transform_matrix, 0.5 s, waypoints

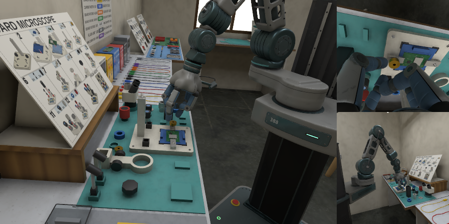R 330 -293 857, 27 -8 -96, 94 23 24, 44, tips 0 -26 157, -18 0 125, 0 37 162, -27 0 158. Base. Camera 868 204 1215, -64 -63 -43, -72 69 7
matrix: -0.196 0.944 0.267 0.330 0.971 0.225 -0.083 -0.293 -0.139 0.243 -0.960 0.857; gripper: 0.044; thumb: 0.000 -0.026 0.157; index: -0.018 0.000 0.125; middle: 0.000 0.037 0.162; ring: -0.027 0.000 0.158
base: 0.000 0.000 0.000

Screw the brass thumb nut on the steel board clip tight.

matrix: -0.318 0.913 0.255 0.331 0.935 0.347 -0.075 -0.292 -0.157 0.214 -0.964 0.861; gripper: 0.034; index: 0.026 0.000 0.157; middle: 0.000 0.026 0.158; ring: -0.026 0.000 0.158
base: 0.001 0.000 0.000
